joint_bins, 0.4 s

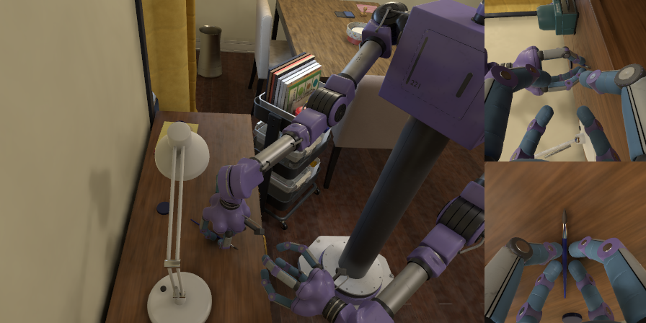R joints 56 -12 30 17 -103 68, 761 -135 20, 5 -13 -99, 91 -41 10, 20, tips 0 -19 178, 20 0 179, 0 21 179, -21 0 179. L joints 37 5 41 118 -101 -28, 710 55 87, 14 -98 -15, -68 1 -73, 60, tips 0 40 179, 40 0 179, 0 -39 179, -39 0 179. Camera 1130 386 926, -47 -57 -68, -82 57 8

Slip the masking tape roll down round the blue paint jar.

127 128 129 128 128 128 8 128 132 128 123 128 128 128 123 128 133 128 128 128 128 128 128 128 128 78 128 128 128 128 128 128 128 128 128 128 128 128
